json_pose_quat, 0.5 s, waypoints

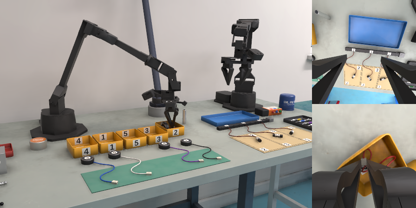R 250 -72 29, 3 1 -100, 84 -55 2, 9. L 284 208 184, -1 -5 -100, -4 100 -5, 66. Camera 1235 -643 379, -87 44 -23, 45 89 1
{"right": {"position": [0.250, -0.072, 0.029], "rotation": [0.004, 0.880, 0.475, 0.015], "gripper": 0.009}, "left": {"position": [0.284, 0.208, 0.184], "rotation": [0.005, 0.018, -0.999, 0.026], "gripper": 0.066}}

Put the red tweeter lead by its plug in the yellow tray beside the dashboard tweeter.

{"right": {"rotation": [0.004, 0.880, 0.475, 0.014], "gripper": 0.024}, "left": {"rotation": [0.006, 0.018, -0.999, 0.026]}}
